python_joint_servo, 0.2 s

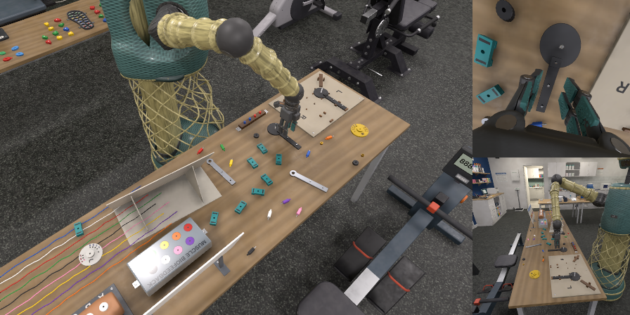R joints 127 42 17 115 -78 -39 -89, 635 -350 62, 0 0 -100, 66 75 0, 42. Torso joints 688. Base. Camera 532 -1453 1232, -8 61 -79, 99 14 0
arm.servo_j([2.208, 0.729, 0.297, 2.004, -1.364, -0.677, -1.559])
arm.gripper.move(0.042)
torso.move(0.688)
base.move(0.000, 0.000, 0.000)

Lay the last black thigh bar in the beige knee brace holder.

arm.servo_j([2.157, 0.720, 0.298, 1.988, -1.405, -0.645, -1.532])
arm.gripper.move(0.035)
torso.move(0.687)
